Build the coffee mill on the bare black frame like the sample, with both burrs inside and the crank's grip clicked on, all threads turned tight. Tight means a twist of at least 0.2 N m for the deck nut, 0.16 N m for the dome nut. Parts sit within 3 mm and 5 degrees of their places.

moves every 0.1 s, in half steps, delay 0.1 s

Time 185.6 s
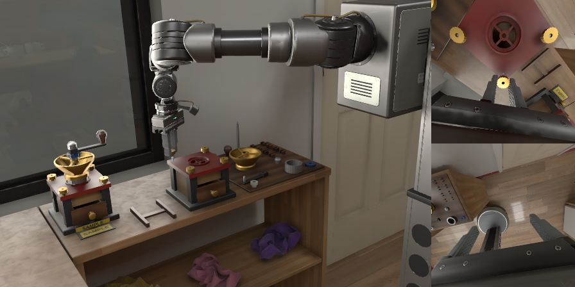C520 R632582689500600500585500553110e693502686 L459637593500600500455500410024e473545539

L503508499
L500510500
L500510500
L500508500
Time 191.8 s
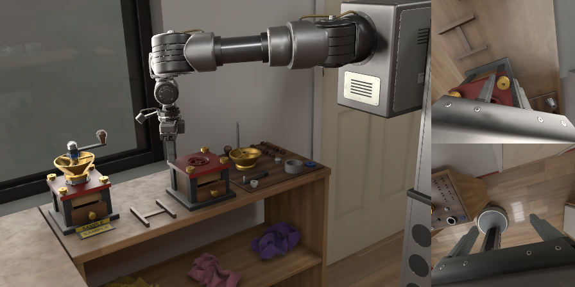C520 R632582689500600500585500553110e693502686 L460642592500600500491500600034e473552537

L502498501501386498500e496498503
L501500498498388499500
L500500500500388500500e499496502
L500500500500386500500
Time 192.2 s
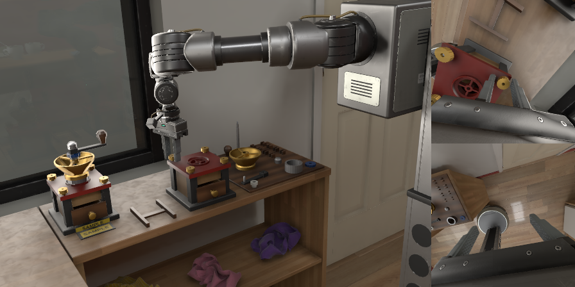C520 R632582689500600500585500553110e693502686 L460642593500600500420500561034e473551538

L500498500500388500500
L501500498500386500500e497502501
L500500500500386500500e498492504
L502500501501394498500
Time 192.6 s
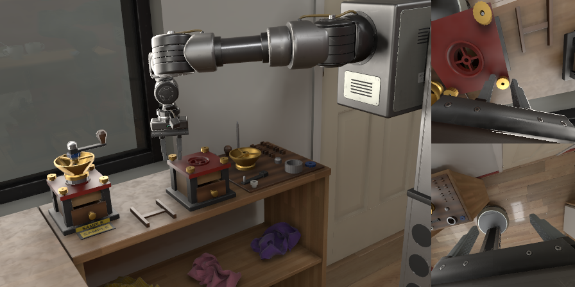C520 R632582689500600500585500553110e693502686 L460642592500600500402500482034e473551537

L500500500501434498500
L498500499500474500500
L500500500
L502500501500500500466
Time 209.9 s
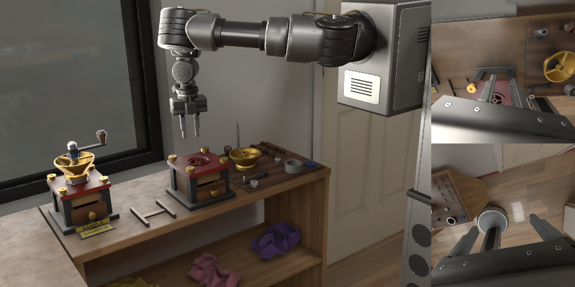C520 R632582690500600500585500553110e693501686 L475631615500600500595500531030e476539559

L561496586500452500500e533498587
L561498586500452500500e538486586
L560496588500452500500e542490583
L560496588502450501500e547502583
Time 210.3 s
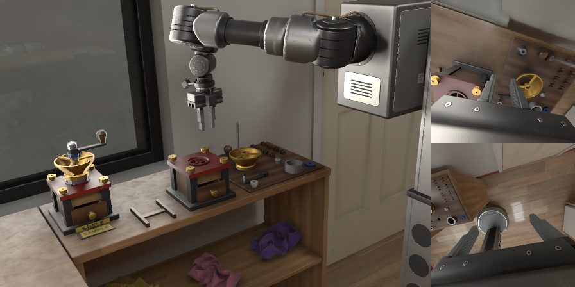C520 R632582689500600500585500553110e693502686 L488631634500600499578500562030e483539578

L559500585500450500500e552502582
L558498587500452500500e559498581
L558498587500452500500e565504579
L559500585500454500500
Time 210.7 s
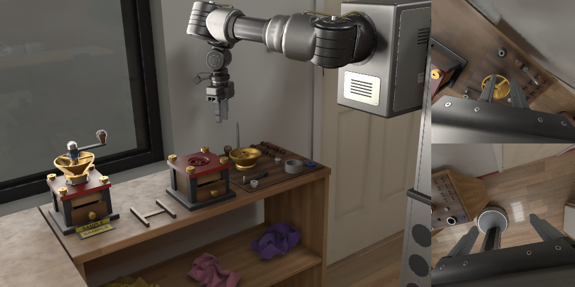C520 R632582689500600500585500553110e693502686 L500630652500600500551500586030e494539596

L551506574500458500500
L542512558502468501500
L521518534502482501500
L506522510
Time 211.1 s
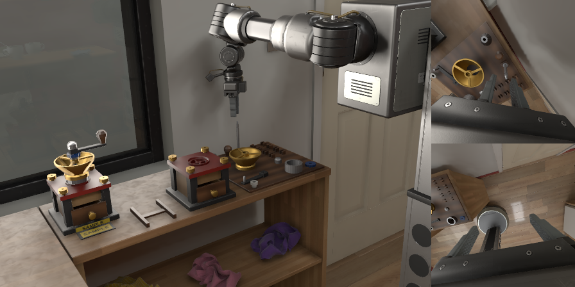C520 R633582690500600500585500553110e693502686 L512631668500600500523500597030e508543610

L498514499500498500500
L498504499
hold
hold
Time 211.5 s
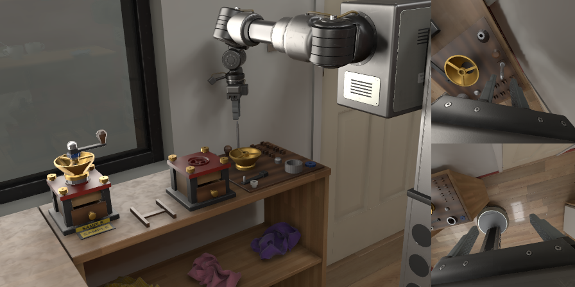C520 R632582689500600500585500553110e693502686 L512634670500600500520500598030e510545612

hold
hold
hold
hold
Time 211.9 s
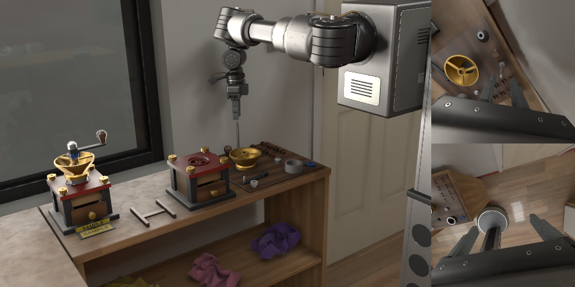C520 R632582689500600500585500553110e693502686 L512634670500600500520500598030e510545612

hold
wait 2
L502514496
L504532493
L504550493
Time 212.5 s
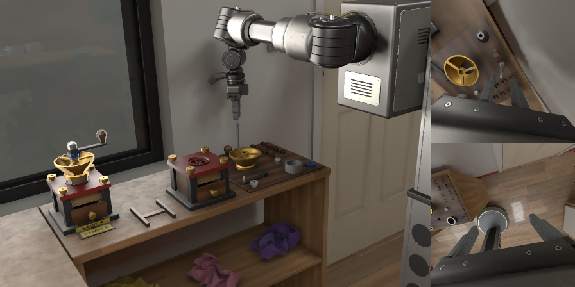C520 R632582689500600500585500553110e693502686 L512635670500600500520500598030e510546612

L501556498
L500560500
L500552500
L500538500
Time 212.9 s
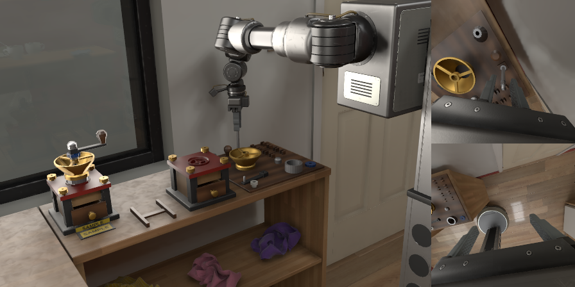C520 R632582689500600500585500553110e693502686 L513647669500600499520501598030e511554613

L500524500
hold
hold
hold
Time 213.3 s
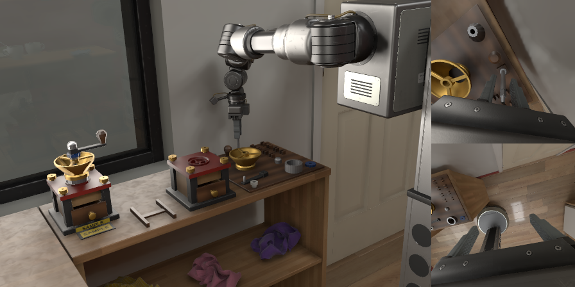C520 R632582689500600500585500553110e693502686 L513653669500600499520501598030e513558613

L500500500503500499470
hold
L498500499500500500500
L500500500
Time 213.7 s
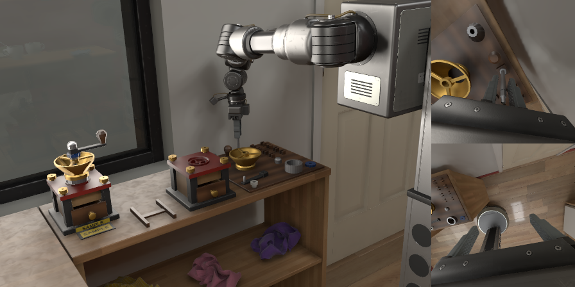C520 R632582689500600500585500553110e693502686 L513653669500600501520499598014e512558613

hold
hold
hold
hold
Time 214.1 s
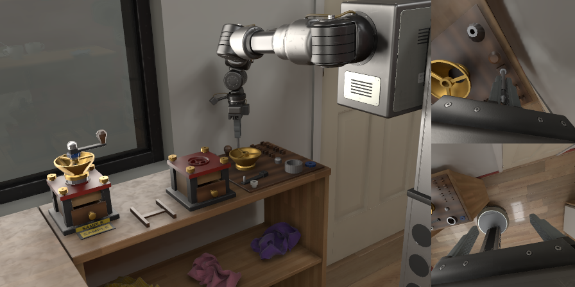C520 R632582689500600500585500553110e693502686 L513653669500600500520500598009e512558613

L500484500
L501464498
L498434495
L494414486
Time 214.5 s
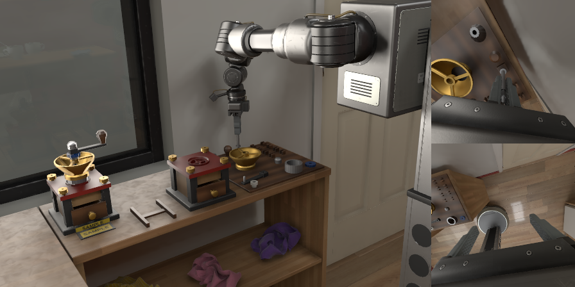C520 R632582690500600500585500553110e693502686 L513648669500600500520500598009e511555612

L485414460e453436460
L476426438e439430441
L469442418e437436431
L466450410498502499500e435450421
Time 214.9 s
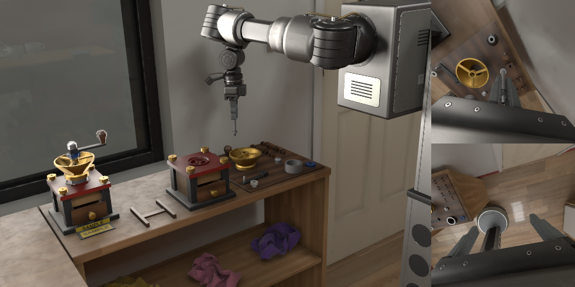C520 R632582690500600500585500553110e693502686 L509631660500600501520499598009e501542604

L466462405e440462416
L463462406e448454414
L463462406e455456413
L466462405e458464408
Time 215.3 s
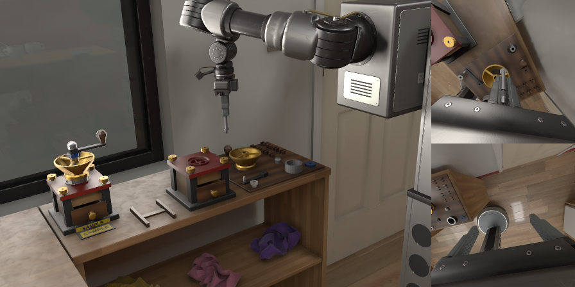C520 R632582689500600500585500553110e693502686 L502622640500600501521500598009e489532587

L464462404e462472405
L464464404498502499500e467478404
L463464406e473480402
L463466406e481470402
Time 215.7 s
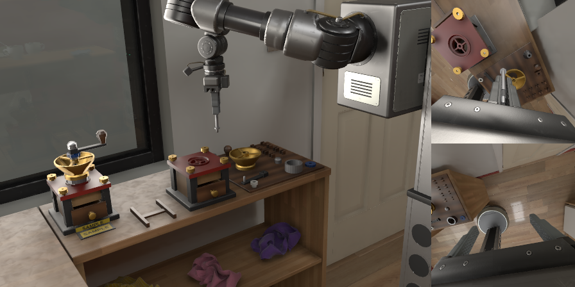C520 R632582689500600500585500553110e693502686 L494614620500600500522500598009e480526567

L464476404e486478402
L464490404e486496398
L463508404500502500500
L464522409
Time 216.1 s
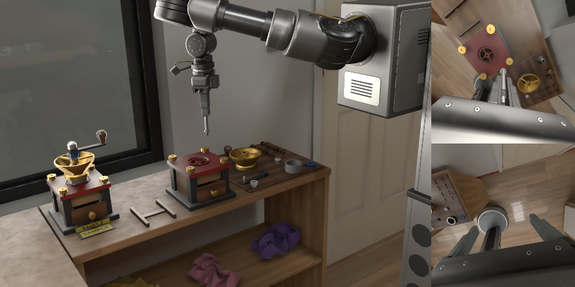C520 R633582689500600500585500553110e693502686 L486610600500600500522500598009e477522545

L475542432
L486554463
L494548486
L499530497
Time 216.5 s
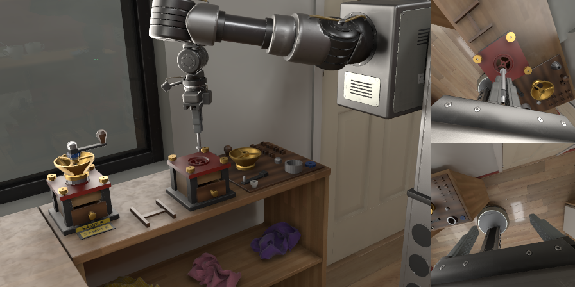C520 R632582689500600500585500553110e693502686 L481620587501600500523500597009e475530531

L500514500
hold
L501500498
hold
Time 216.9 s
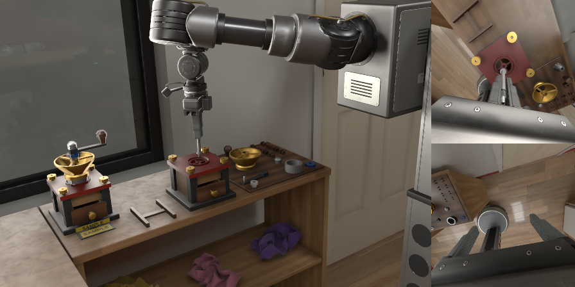C520 R632582689500600500585500553110e693502686 L481623587500600500523500597009e474532531

hold
hold
hold
hold
hold
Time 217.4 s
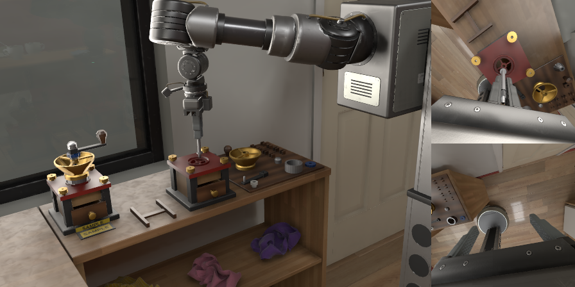C520 R632582689500600500585500553110e693502686 L481623587500600500523500597009e474532531

L495504502
L489508503499500502500
L491512504
L496512503
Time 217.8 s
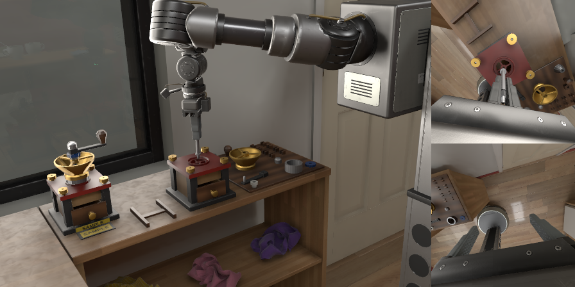C520 R632582689500600500585500553110e693502686 L480624587500600500522500597009e474532531

L500512500
L500510500
L500510500
L500508500
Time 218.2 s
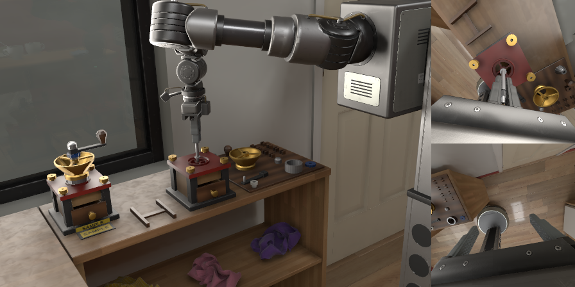C520 R632582689500600500585500553110e693502686 L480626588500600500523500597009e474533532

hold
hold
hold
L498506499
L500512500
